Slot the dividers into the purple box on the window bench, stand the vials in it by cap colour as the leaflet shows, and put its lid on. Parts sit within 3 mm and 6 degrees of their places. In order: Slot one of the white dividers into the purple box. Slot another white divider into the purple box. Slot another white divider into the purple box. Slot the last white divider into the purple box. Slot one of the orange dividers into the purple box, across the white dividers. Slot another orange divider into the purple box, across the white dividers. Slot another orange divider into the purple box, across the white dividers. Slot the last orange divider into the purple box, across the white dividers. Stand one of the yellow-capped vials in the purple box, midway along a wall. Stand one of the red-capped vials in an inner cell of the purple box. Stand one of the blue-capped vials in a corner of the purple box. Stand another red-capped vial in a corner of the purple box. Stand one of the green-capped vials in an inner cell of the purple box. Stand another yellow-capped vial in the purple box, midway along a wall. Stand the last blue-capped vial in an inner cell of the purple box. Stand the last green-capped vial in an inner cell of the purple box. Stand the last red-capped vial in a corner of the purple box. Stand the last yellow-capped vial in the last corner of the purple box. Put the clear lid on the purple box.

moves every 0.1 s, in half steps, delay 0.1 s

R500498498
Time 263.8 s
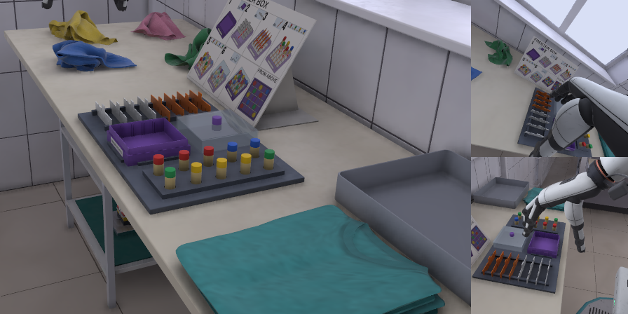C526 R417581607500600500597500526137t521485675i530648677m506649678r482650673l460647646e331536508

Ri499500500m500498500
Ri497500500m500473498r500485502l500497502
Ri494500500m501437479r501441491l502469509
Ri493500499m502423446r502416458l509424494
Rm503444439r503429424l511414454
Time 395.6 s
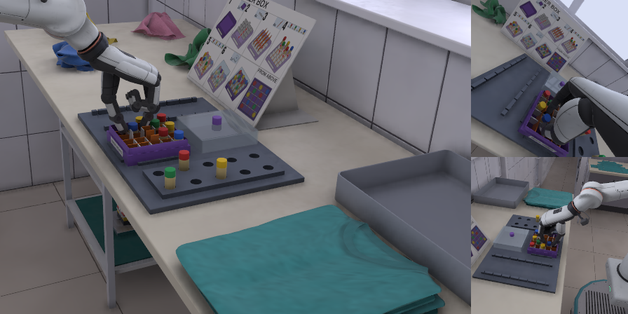C526 R452635559504600501588496547012t522542677i522590678m509561602r486556590l469557580e345556471

R503456492t500492500i500508500l501500502
R515450469i499506500m499501502r500500502l501500502
R528458444t500497500
R539476423l500499502
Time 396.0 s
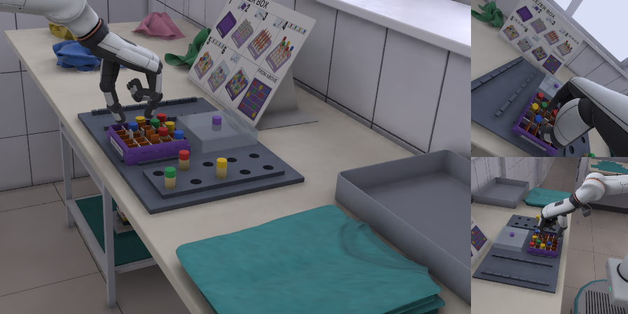C526 R454626554504600501588496547024t521535677i522599678m509562605r486557593l469557583e344557470

R546490410r500500501
R546498408500500500500l501499501
R547500406500500500500
R547500406500500500500
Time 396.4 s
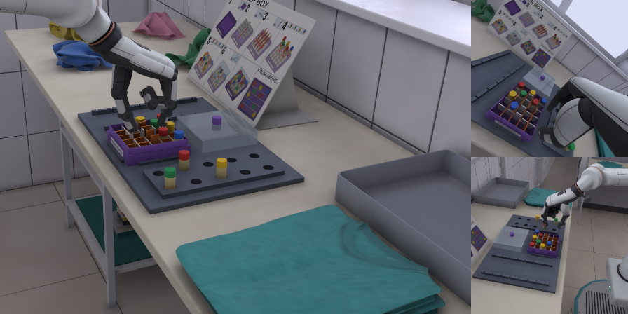C526 R464624533504600502588496548025t521534677i522599678m509562605r486557594l470556585e340557473

R547500406
R546502408
R542506413
R533520435
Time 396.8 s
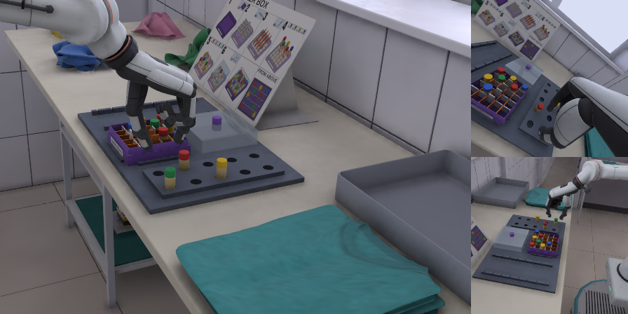C526 R474625513503600503588496548025t521534677i522599678m509562605r486557594l470556585e343556478

R520532460
R508526482
hold
hold
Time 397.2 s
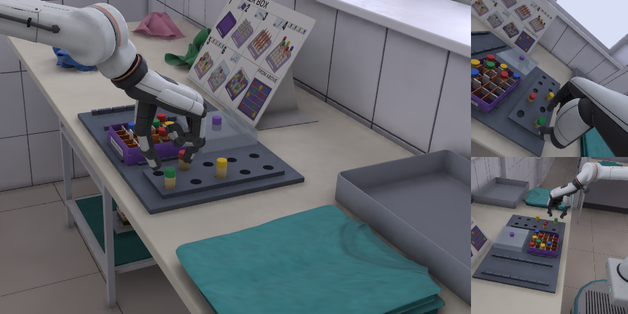C526 R477629508503600502588496548025t521534677i522599678m509562605r486557594l470556585e346556479

hold
hold
hold
R498510499t500505500i500494500
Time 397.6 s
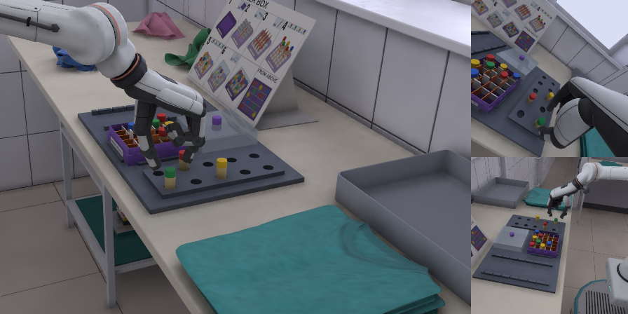C526 R477629508504600502588496547025t521534677i521599678m509562605r486557594l470556585e346556479

R498522499
R498524499t500505500i500494500
R498516499t500504500i500494500
R498512499t500504500i500494500
